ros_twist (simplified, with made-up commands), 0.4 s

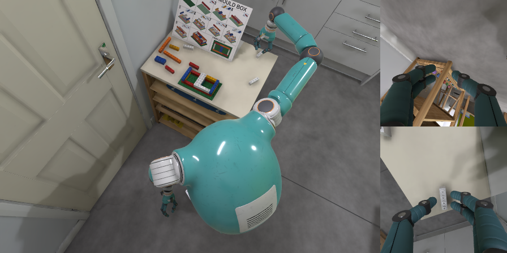R 510 -576 825, 1 1 -100, 97 23 1, 26, tips 0 -22 145, 12 21 147, -12 21 146. L 7 320 234, -68 31 -66, 1 -90 -43, 30, tips 0 24 146, 12 -23 147, -12 -23 147. Base. Camera -109 263 1828, 35 -21 -91, -48 -88 2

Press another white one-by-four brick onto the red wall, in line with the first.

right_twist: {linear: {x: 0.007, y: -0.044, z: -0.034}, angular: {x: 0.00, y: 0.01, z: 0.08}}
right_gripper: {position: 0.026}
right_thumb: {thumb_x: 0.000, thumb_y: 0.000, thumb_z: 0.000}
right_index: {index_x: 0.000, index_y: 0.000, index_z: 0.000}
right_middle: {middle_x: 0.000, middle_y: 0.000, middle_z: 0.000}
left_twist: {linear: {x: 0.000, y: 0.000, z: 0.000}, angular: {x: 0.00, y: 0.00, z: 0.00}}
left_gripper: {position: 0.030}
left_thumb: {thumb_x: 0.000, thumb_y: 0.000, thumb_z: 0.000}
left_index: {index_x: 0.000, index_y: 0.000, index_z: 0.000}
left_middle: {middle_x: 0.000, middle_y: 0.000, middle_z: 0.000}
cmd_vel: {linear: {x: 0.000, y: 0.000}, angular: {z: 0.000}}
